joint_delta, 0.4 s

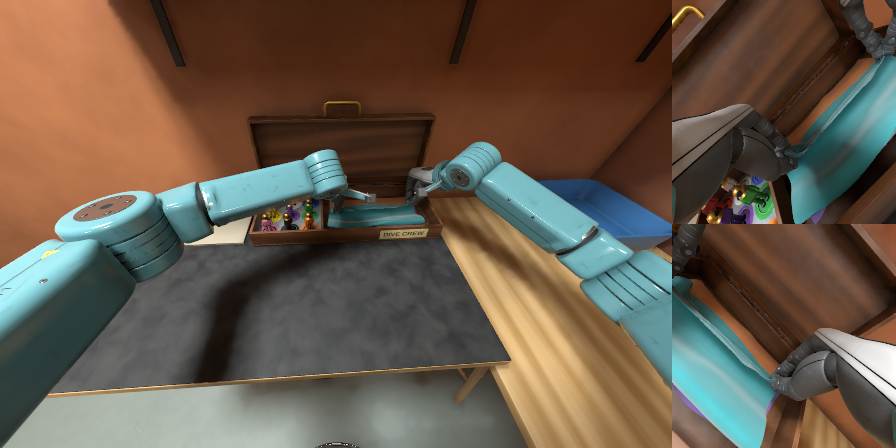R joints 72 40 -52 88 44 -65 30, 676 -240 46, 16 2 -99, 98 15 16, 0, tips 15 42 124, 22 50 125, 4 50 125. L joints 93 6 -86 73 40 -69 67, 659 -34 47, 16 -2 -99, -98 13 -16, 0, tips 15 -39 124, 20 -51 125, 5 -50 123. Torso joints 227. Base. Head -3 43. Camera 185 -4 426, 73 -4 -68, -5 -100 0

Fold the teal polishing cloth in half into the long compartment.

R498504501508500497503500t502517493i498488495m500495497 L500503501513499492504500t502486495i500511495m500501500 B500500500 E500499
